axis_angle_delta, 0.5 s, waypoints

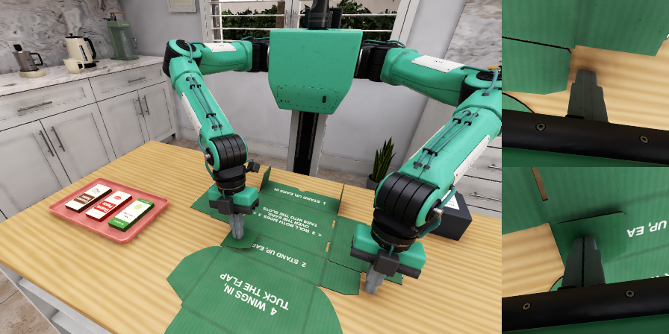R 735 -49 20, 16 16 -97, 8 98 18, 0. L 765 256 13, 14 -1 -99, 9 100 0, 0. Base. Camera 1108 123 471, -79 -29 -53, -35 94 0

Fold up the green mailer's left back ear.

right position: -0.1 0.1 -0.3; rotation: 0.21 0.91 0.35 0.3; gripper: 0.5
left position: -0.2 -1.3 0.2; rotation: -0.98 0.10 -0.16 4.9
base: 0.0 0.0 0.0
